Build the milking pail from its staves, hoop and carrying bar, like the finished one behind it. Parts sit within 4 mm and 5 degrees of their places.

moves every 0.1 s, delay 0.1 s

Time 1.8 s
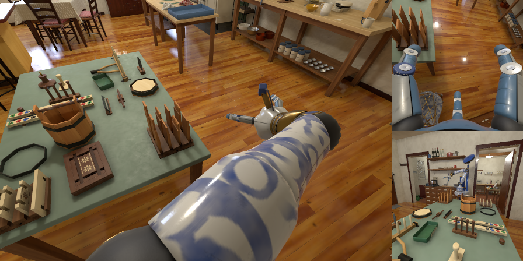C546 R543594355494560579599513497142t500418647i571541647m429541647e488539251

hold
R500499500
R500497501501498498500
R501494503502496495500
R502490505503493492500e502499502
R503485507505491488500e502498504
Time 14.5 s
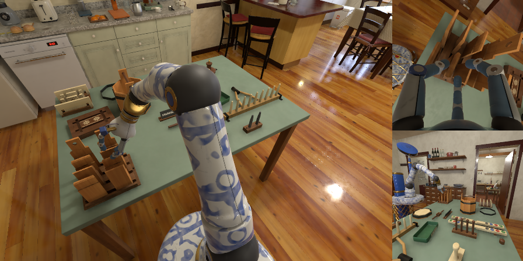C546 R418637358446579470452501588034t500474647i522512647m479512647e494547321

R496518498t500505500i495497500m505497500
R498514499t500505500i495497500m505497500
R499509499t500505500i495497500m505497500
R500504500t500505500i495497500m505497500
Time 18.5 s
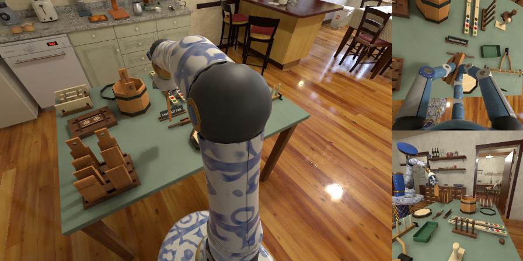C546 R473603410495579561600501506001t500487646i505505645m496505646e503535299

R529537521500524499500
R528543517500520499500
R524548510501514499500
R519550503500508499500
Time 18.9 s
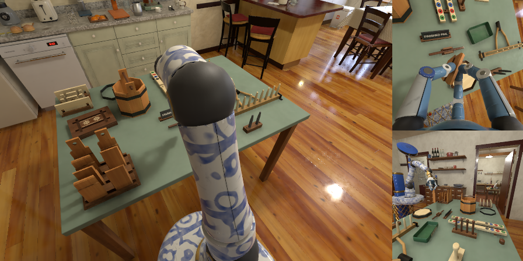C546 R486619419516579559596501473002t500487646i505505645m496505646e495540309

R514544498500504499500
R510533497
R505518497
hold
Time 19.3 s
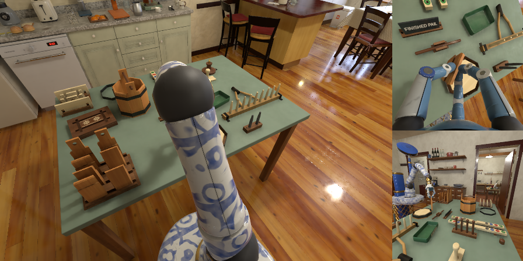C546 R492636419520579559595500468001t500487646i505505645m496505646e491544313

R500501499
hold
hold
R497497502500500500500
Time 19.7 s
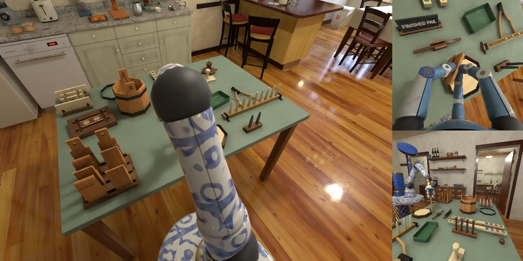C546 R492636418520578559595500469001t500487646i505505645m496505645e490544313

R494494503501500501500
R495495502
R499498501501500500500
hold
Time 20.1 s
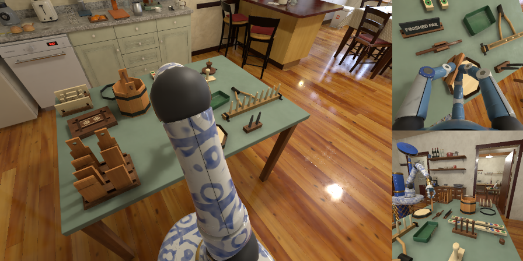C546 R490634419519578560595501469001t500487646i505505645m496505645e490544313

hold
hold
R502499499
R504499498
R506499497501501501500
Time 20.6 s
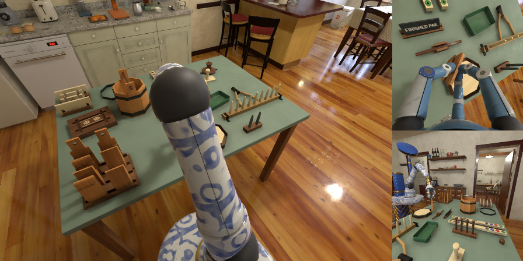C546 R491634419519578560595501469001t500487646i505505645m496505645e490544312

R506500498
R505500498
R506500498
R506500498
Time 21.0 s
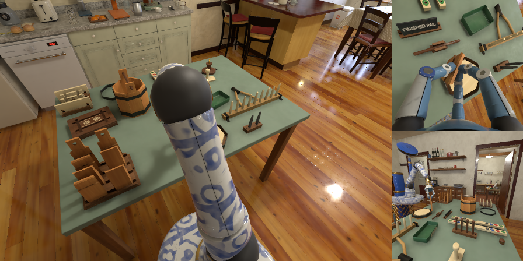C546 R493635418519577561595502468001t500487646i505505645m496505645e491543312

R506500498
R505500498
R503501499
R501503500
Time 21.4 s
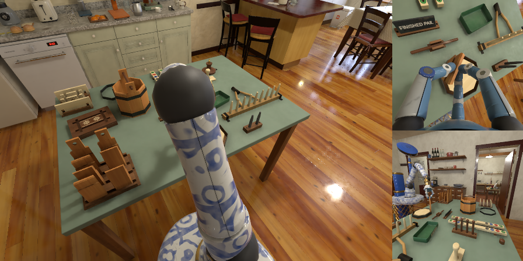C546 R495635417519577561595502468001t500487646i505505645m496505645e492542311

R500505500
R500505500
R500505500
R500505500
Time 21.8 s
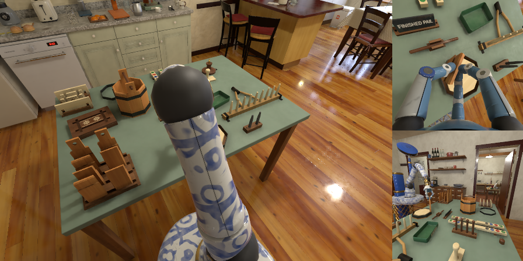C546 R495637417519577560595502468001t500487646i505505645m496505645e491543312

R500505500
R500506500
R500506500
R500505500
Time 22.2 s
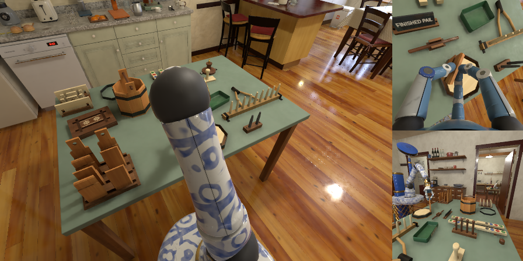C546 R495639417519577560595502468001t500487646i505505645m496505645e489544313

R500505500
R500505500e491504500
R500506500e491504500
R499505499
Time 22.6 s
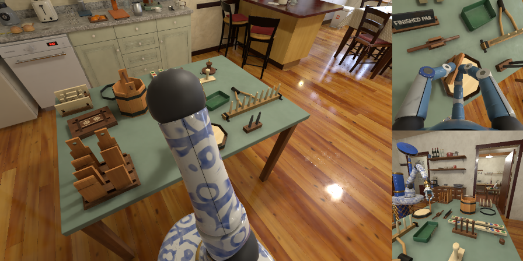C546 R495642418519577560595502468001t500487646i505505645m496505645e487546314

hold
hold
hold
hold
Rt500528482i470481472m529481471
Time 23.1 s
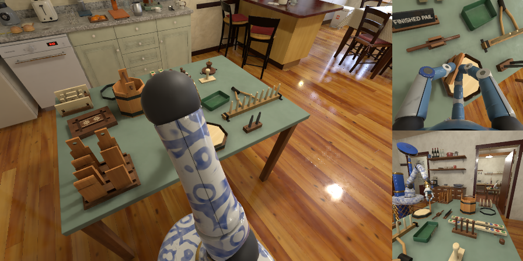C546 R495642417519577561595502468002t500487646i505505645m496505645e486546314

Rt500514492i484490488m516490488
R500501501t500499500i499500500m501500500
R500501501500500500500i501500500m499500500
Rt500499500i501501500m499501500
Rt500499499i501501499m499500499
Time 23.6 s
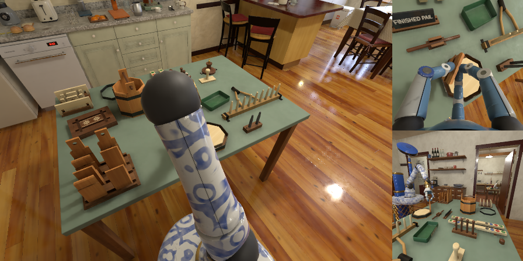C546 R495642418519577561595502468006t500485647i507506646m494506647e486546314

Rt500498499i502501499m498501499
Rt500491500i509504501m489505500
Rt500488500i512506501m486506500
Rt500492500i511505501m488505501
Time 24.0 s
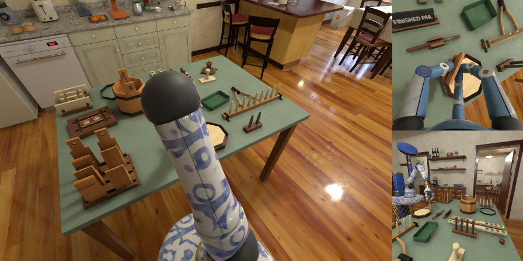C546 R495643418519577561595502468018t500479646i512508646m488509646e486546314

Rt500499500
hold
Rt500501500i503501500m497501500
R500491498t500495500i506503500m494503500
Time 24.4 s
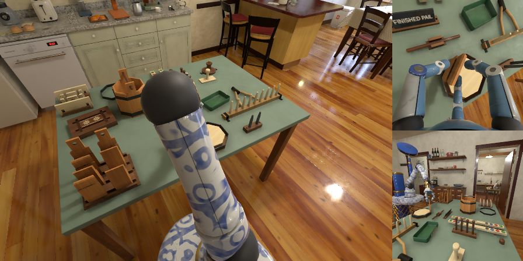C546 R495643418519577561595502468033t500475646i521512646m479512647e486546314

R499477495
R497466493500498500500
R495460492500496500500
R488461490500491500500
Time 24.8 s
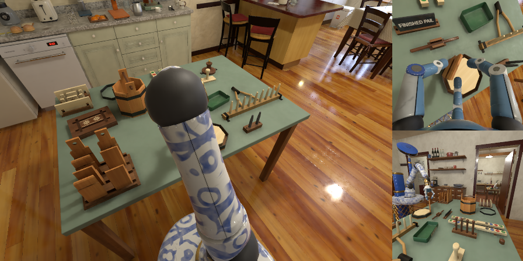C546 R494632415518577561595502470044t500470646i526515646m474515647e492540307

R478466487500484500500
R472475486499478500500
R471482486499474500500
R472487487500473500500
